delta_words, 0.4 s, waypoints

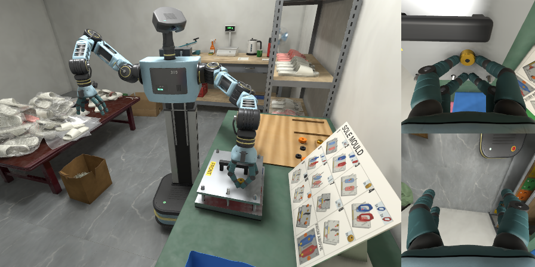R -561 406 1011, 0 100 0, 99 0 -12, 112, tips 19 -66 131, 19 66 131, -19 66 131, -19 -66 131. L 123 505 569, -8 97 -22, 96 2 -28, 25, tips 19 20 131, 19 -22 131, -19 -7 131, -19 8 131. Base. Camera 603, -1 48 88, 100 3 0

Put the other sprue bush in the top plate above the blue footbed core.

R right 0 tipaway 0 L right 19 up 63 away 21 cw 5 tipright 1 open 13t500506500i500496499m500482500r500517500 B500500500
